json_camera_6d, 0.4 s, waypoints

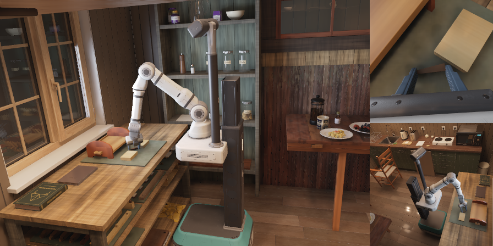R -351 174 2179, -14 67 73, 92 -18 34, 55. Base. Camera 839, -7 -95 -31
{"arm": {"position": [-0.351, 0.174, 2.179], "rotation": [-0.360, -0.724, 0.589, 0.923, -0.182, 0.340], "gripper": 0.055}, "base": [0.000, 0.000, 0.000]}

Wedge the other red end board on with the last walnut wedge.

{"arm": {"position": [-0.354, 0.143, 2.168], "rotation": [-0.361, -0.724, 0.588, 0.922, -0.182, 0.341], "gripper": 0.044}, "base": [0.000, 0.000, 0.000]}
